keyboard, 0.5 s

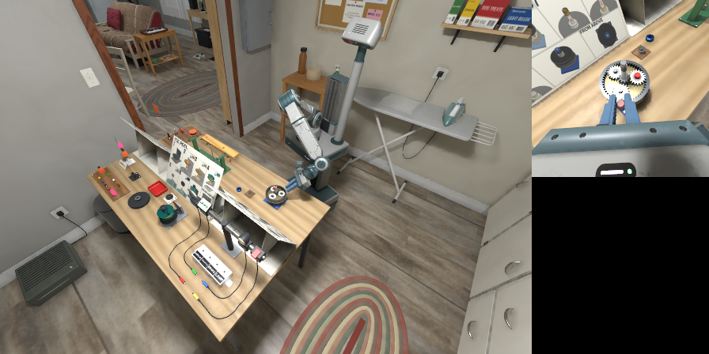R 111 891 776, -71 69 -12, -16 0 99, 13. Base. Camera 1811, -1 72 69, 100 1 0

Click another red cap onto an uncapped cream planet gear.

> a30 f7 s5 x13
